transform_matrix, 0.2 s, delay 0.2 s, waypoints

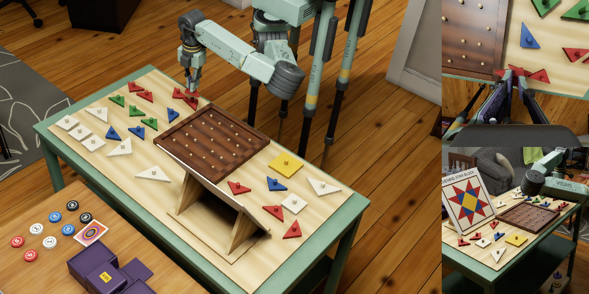R 515 -108 940, 1 -1 -100, 19 -98 1, 10. Base. Camera 1541 945 2038, -54 -48 -69, -68 73 3
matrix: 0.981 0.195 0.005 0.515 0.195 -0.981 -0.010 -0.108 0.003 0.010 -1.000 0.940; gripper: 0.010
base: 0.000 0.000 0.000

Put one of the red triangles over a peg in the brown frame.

matrix: 1.000 -0.006 -0.002 0.522 -0.006 -1.000 -0.001 -0.007 -0.002 0.001 -1.000 0.937; gripper: 0.001
base: -0.001 0.000 0.000
